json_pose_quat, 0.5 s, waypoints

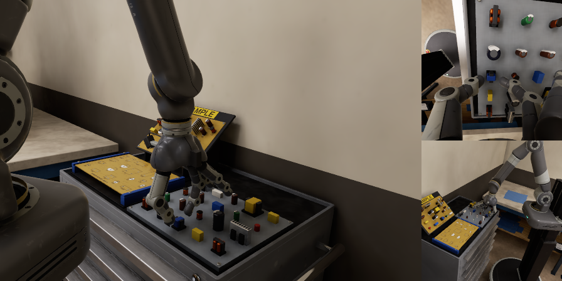R 439 -104 42, 6 -4 -100, 87 -48 7, 30, tips 0 -28 176, 30 125 156, 0 26 178, -30 125 157. Base. Camera -177 -329 378, 93 25 -26, 27 -96 5
{"arm": {"position": [0.439, -0.104, 0.042], "rotation": [0.031, 0.861, 0.508, 0.017], "gripper": 0.030, "thumb": [0.000, -0.028, 0.176], "index": [0.030, 0.125, 0.156], "middle": [0.000, 0.026, 0.178], "ring": [-0.030, 0.125, 0.157]}, "base": [0.000, 0.000, 0.000]}

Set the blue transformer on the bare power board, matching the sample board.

{"arm": {"position": [0.439, -0.104, 0.028], "rotation": [0.031, 0.861, 0.508, 0.018], "gripper": 0.031, "thumb": [0.000, -0.028, 0.177], "index": [0.030, 0.126, 0.157]}, "base": [0.000, 0.000, 0.001]}
